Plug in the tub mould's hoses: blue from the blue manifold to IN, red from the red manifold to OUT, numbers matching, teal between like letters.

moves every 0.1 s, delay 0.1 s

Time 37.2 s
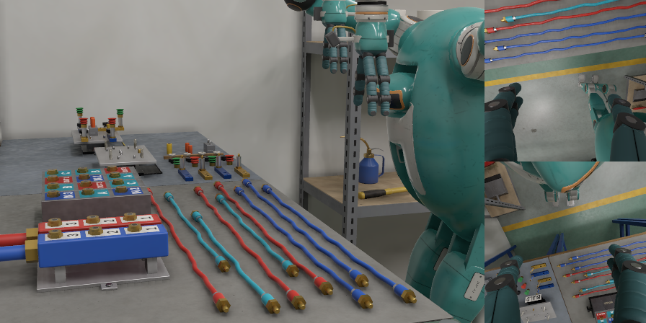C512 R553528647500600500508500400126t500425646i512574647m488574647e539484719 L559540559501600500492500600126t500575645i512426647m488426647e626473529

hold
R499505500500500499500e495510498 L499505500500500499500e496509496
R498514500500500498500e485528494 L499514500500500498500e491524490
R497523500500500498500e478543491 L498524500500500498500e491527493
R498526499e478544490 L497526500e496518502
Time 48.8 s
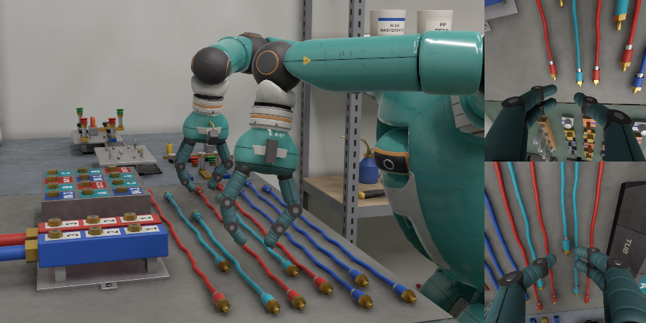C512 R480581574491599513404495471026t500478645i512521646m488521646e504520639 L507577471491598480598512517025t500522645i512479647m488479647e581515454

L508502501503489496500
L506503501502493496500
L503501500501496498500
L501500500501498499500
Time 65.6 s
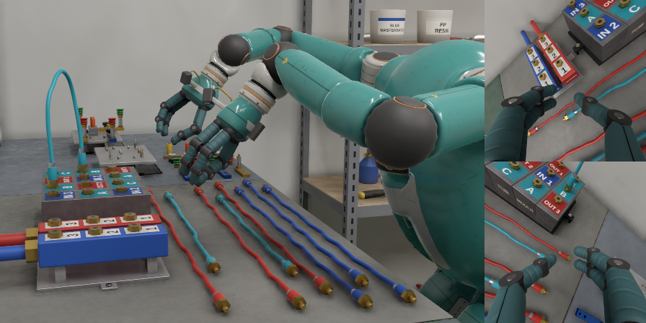C512 R461564622441579484430459558026t500478645i512521646m488521646e525517699 L484566518441579482531542585026t500522645i512479646m488479647e553538465

R520506514515493492500 L539506473492507485500
R518508513514491491500 L536508475493509485500
R516510513513490491500 L533509477494510486500
R515510513512489491500 L531510479495510486500
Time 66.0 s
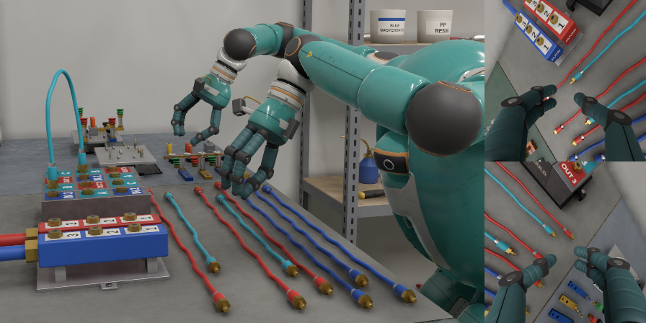C512 R470567629452587497419457540026t500478645i512521646m488521646e526514699 L501568507457587477550544575026t500522645i512479646m488479647e565532458

R514511511511488491500 L528512481496511486500
R513512510510488490500e501496500 L526513482497512486500
R512514509509487490500e500498499 L524513483498513487500
R511513508507487490500 L522514484498513487500
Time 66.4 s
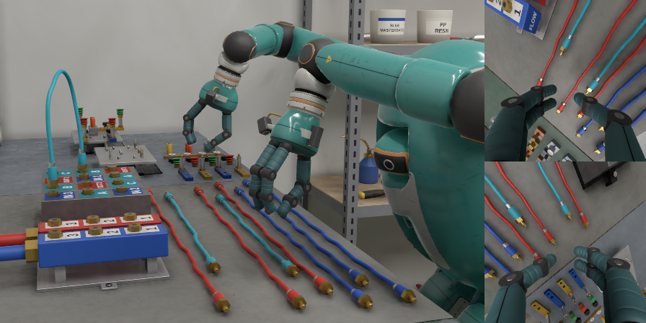C512 R477572634464593505408464517026t500478645i512521646m488521646e527514700 L514573498472593477570536562026t500522645i512479646m488479647e577528453

R510515508507487489500 L520515486499513487500
R509515508507486489500 L518515487500514488500
R509515507506486490500 L517515488501514488500
R508514506505487490500 L515515489501513489500
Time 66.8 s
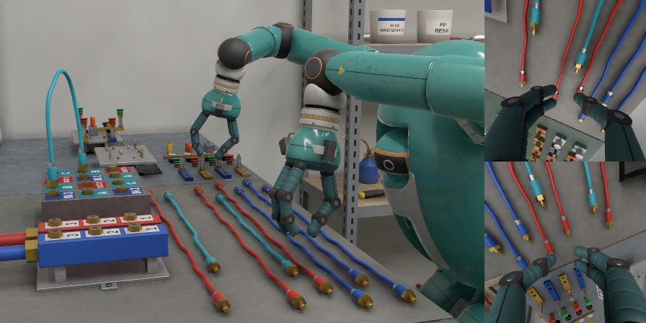C512 R482578638478597509403478494026t500478645i512521646m488521646e526515699 L524580492485597480587522545026t500522645i512479646m488479647e586524451

R506513505504489491500 L512513491501511491500
R504511504502491493500 L509510493501508493500
R502507502501494496500 L506507495501506495500
R502504501501497498500 L504504498500503497500
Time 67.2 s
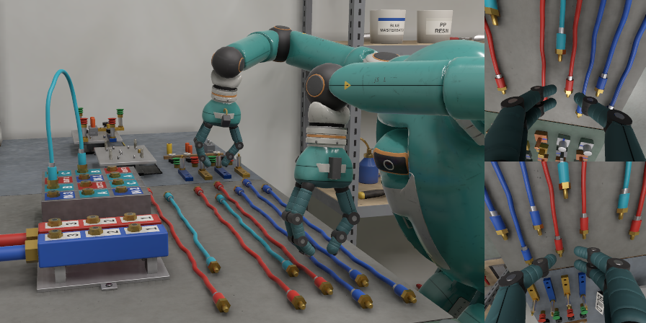C512 R485584640489599512403492477026t500478645i512521646m488521646e525517699 L530585488496599484595509530026t500522645i512479646m488479647e590523451

R501502501501499499500 L502502499500501498500
L500501500500501499500
hold
L500500500
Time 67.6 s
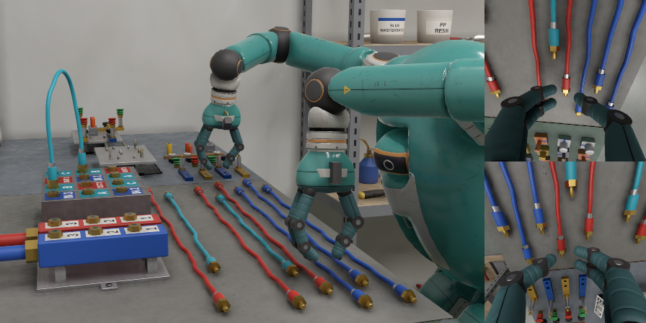C512 R486585640491599513404494474026t500478645i512521646m488521646e524518699 L531587487499599484596505526026t500522645i512479646m488479647e590523451

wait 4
R500499500 L500499500
hold
R500499500
hold
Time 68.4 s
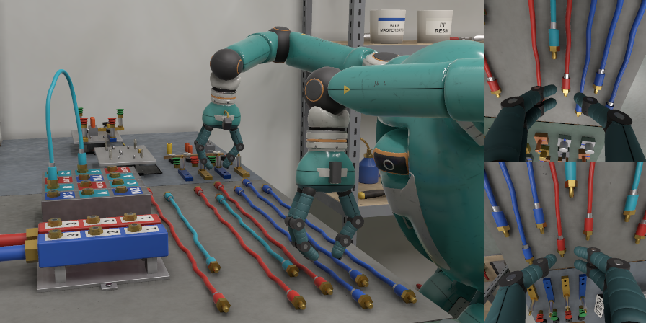C512 R486585640491599513404494474026t500478645i512521646m488521646e524518699 L531586487499599484596505526026t500522645i512479646m488479647e590523451

hold
R503512500500499499500 L499512500
R505523499 L499523500500499500500
R504526499 L499526500e495508500
R501523500 L499522500e496505500
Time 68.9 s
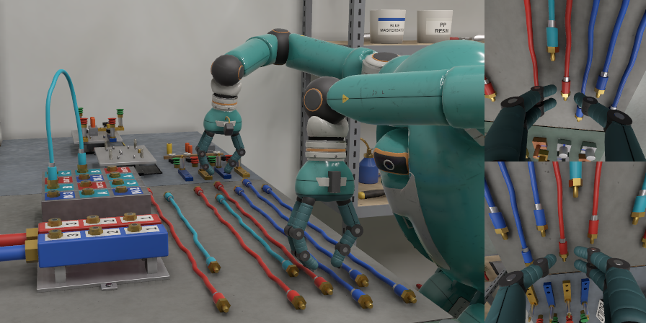C512 R487590640491599513404495473026t500478645i512521646m488521646e524520699 L531591487499599484596505527026t500522645i512479646m488479647e590525450

R500519500 L499518500
R500514500 L500515500
R500508500 L500509500t500501501
L500509500t500502501m500501500
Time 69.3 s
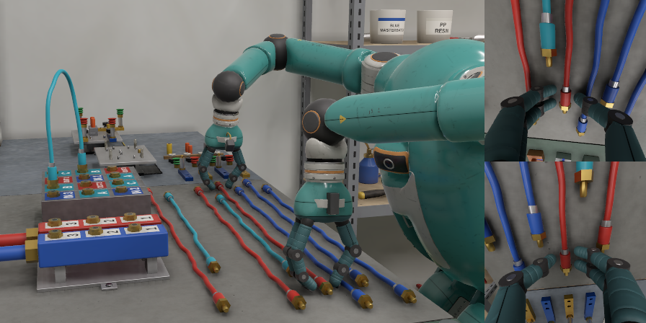C512 R487598640491599513404495473026t500478645i512521646m488521646e523522698 L531598487499599484596505527025t500521644i512479646m488479647e588527450

Lt500497500i500504499m500504499
Rt500503501i500496500m500495500 Lt500488496i500512497m500512496
Lt500476490i500521493m500520492
Lt500470484i500526489m500524489
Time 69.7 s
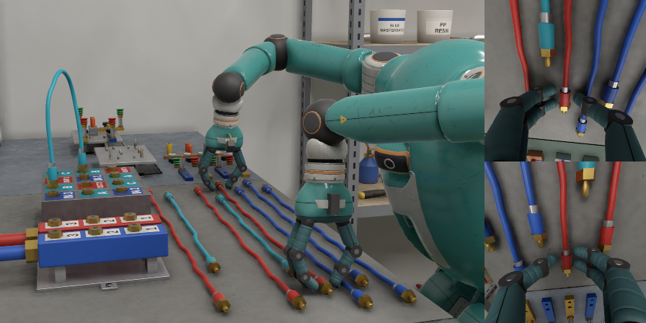C512 R488598640492599513404495473024t500479645i512521646m488520646e523523698 L531598487499599484596505527019t500518643i512481645m488483645e588527450

Rt500504500i500496500m500495500 Lt500476486i500522491m500521490
Rt500505500i500496500m500495500 Lt500476486i500523491m500523489
Ri500496500m500495500 Lt500476487m500523490
Rt500504500i500496500m500495500
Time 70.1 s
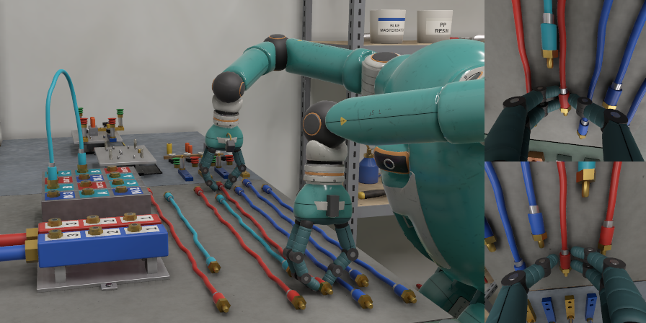C512 R488598640492599513404496473016t500482645i512516646m488514647e523523698 L530599487498599484596507527009t500512641i512485643m488487644e588528450

Rt500499500i500496500m500500499 Lt500476486m500522490
Ri500496500m500500499
Ri500495500
Rt500506498i500497499m500495499
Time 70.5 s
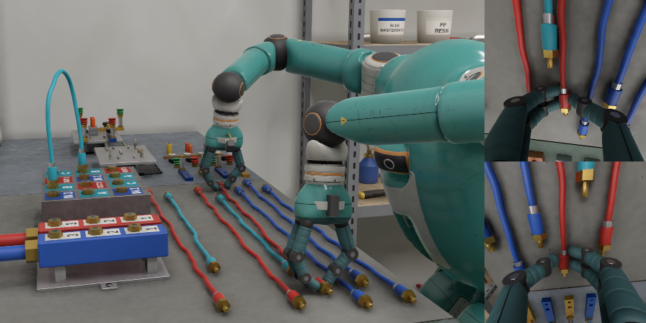C512 R487598640492599513404495473014t500482645i512512646m488513646e523523698 L530599487498599484596507527009t500512641i512486644m488487644e589527450

Rt500521491i500487494m500485494
Rt500532482i500478488m500476488
Rt500533480i500475486m500474486
R501501500t500531481 L502504500
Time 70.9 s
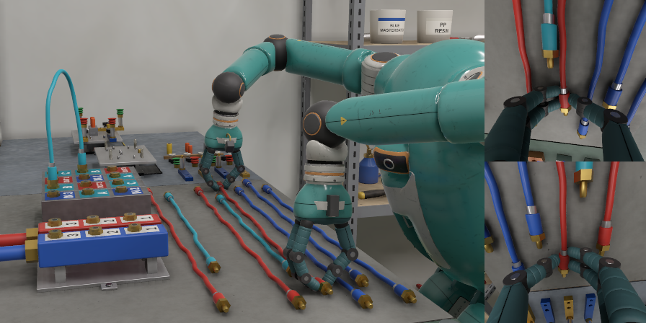C512 R487598640491599512404495473008t500485644i512510646m488511646e523523698 L530599487498599484596507527009t500512641i512486643m488487644e589527450

R501496500 L502500500
R500491499 L501494501
R500485498t500528484i500477488m500476488 L501488502
R501487498t500523488i500481491m500481491 L500488502t500479490i500520492m500519492
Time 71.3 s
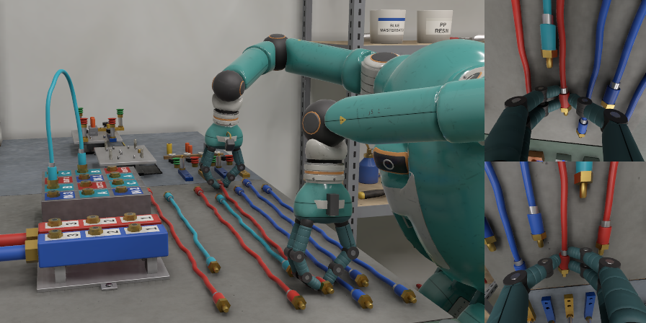C512 R487596640491599513404495473007t500486643i512510646m488511646e523522698 L530598487499599484596506527008t500512641i512486644m488487645e588527450

Rt500521490i500483492m500482492 L500494501t500484493i500516494m500515494
R500499499
Lt500482491i500517493m500516493
R500500500
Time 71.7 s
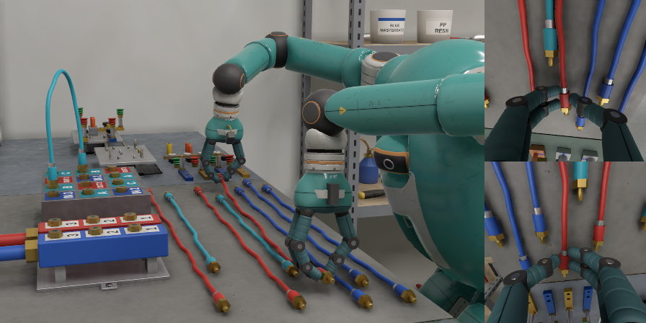C512 R487593639491599513404495473008t500485644i512511646m488511646e523521698 L530595488499599484596505527009t500513642i512486645m488487645e588526451

R499496499499502502500 L498496501500497502500
R498487498498506505500 L494488502499493505500
R497480497497510507500 L491481503499490509500
R496477496496513509500 L489478503499488511500
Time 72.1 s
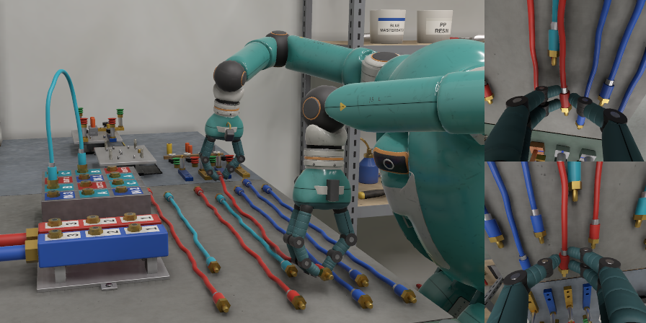C512 R487590639488599512403491477008t500485644i512511646m488511646e524520699 L529592488496599483594509532009t500513642i512486645m488487645e588526451

R495475494495514510500e506487502 L488477503499487511500
R494475494494514510500 L486477503499486512500
R493475494494514510500 L485477504500486512500
R493476493493514510500 L483478504501487513500
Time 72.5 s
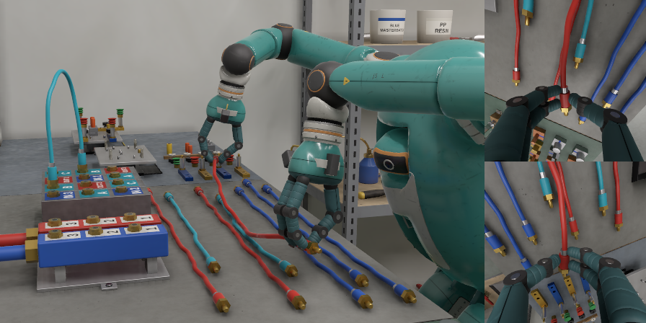C512 R484579636476597508403476498008t500485644i512510646m488511646e526515700 L523582489483596480583525549009t500513642i512486645m488487645e588523451

R492477493492514509500 L481479504501487513500
R491478492492513509500 L480479505502487513500
R490479491491513509500 L479480505503487513500
R490480490490512509500 L477482505504488514500
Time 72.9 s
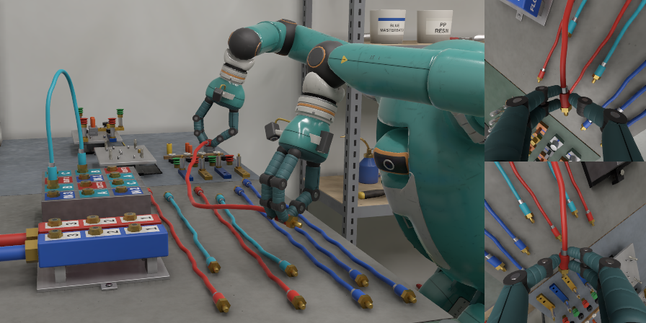C512 R480569633464593504409464522008t500485644i512511646m488511646e528513700 L515572491469592476566538565009t500513642i512486645m488487645e585524452

R490482490489511509500 L475484506504489514500
R489483490487510509500 L473485506505490515500
R487486489486510508500 L471487506507491515500
R486489488485508508500 L469489507508493515500e490504503
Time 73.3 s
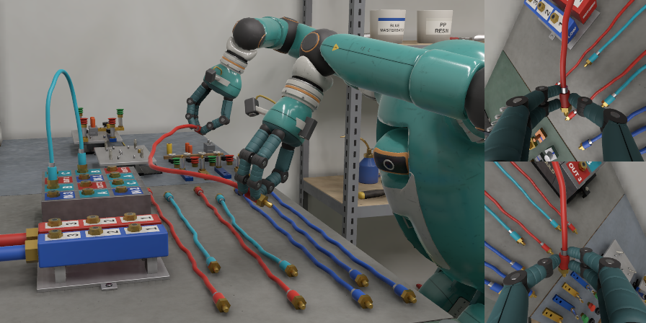C512 R475560628450586495422457546008t500485644i512511646m488511646e529512701 L502564494452585476541546579009t500513642i512486645m488487645e578527453

R485491487485506508500 L467492507509494515500
R484494487484505507500 L466494507510496515500
R484497487483504506500e503504504 L465497507511498515500t500480490i500518492m500517493
R484500487483502506500e504505506 L464500507512499515500
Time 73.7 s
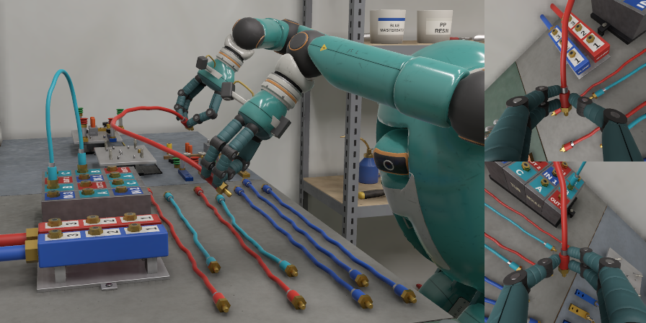C512 R468556623441579483431461561008t500485644i512511646m488511646e529513702 L489561497438577482526542587009t500513642i512486645m488487645e575529454

R483502486482500506500e503508505 L464502507512500515500t500477488i500521491m500520491
R483504486482500506500 L464503507512501515500t500474485i500523489m500523489
R483504486483500506500t500524488i500481491m500481491 L463504507512501514500t500472484i500525488m500524488
R482502485483500507500t500522489i500483492m500482492 L463504507512501515500
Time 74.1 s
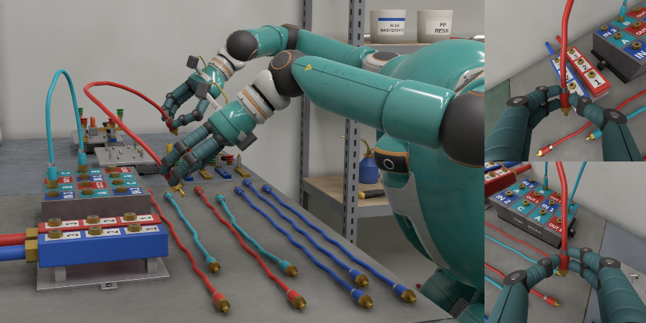C512 R461557616434566465435473571008t500485644i512511646m488511646e530517704 L472561500423564494518530594008t500513642i512486645m488488645e572536455

R481504484482500507500 L462504507511501515500
R481505484482499507500 L461504507511501515500
R479505483483499508500 L460505507510501516500
R477506481484500509500t500523488i500481491m500480491 L459506507509500517500e483535517
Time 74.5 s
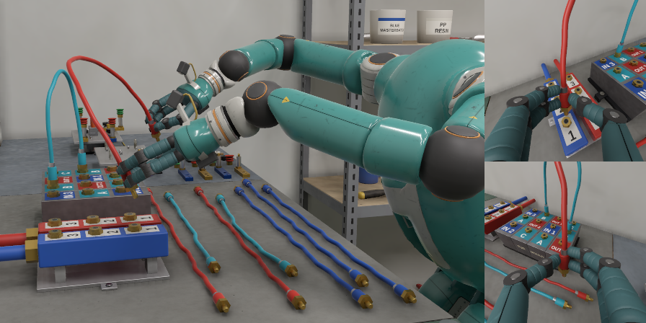C512 R452558609428548450437486576008t500486644i512511646m488511646e528524704 L455562504411545505514517598008t500512642i512486645m488488645e567549458

R475507479485500509500e486544488 L458507506508500517500
R473507478487500511500t500526485i500479489m500478489e486556483 L460508505505500516500
R474507481490500511500t500529483i500476487m500475487e490558480 L466507504503500514500
R478507485493500509500t500531481i500475486m500474486e494550480 L473506503501500511500
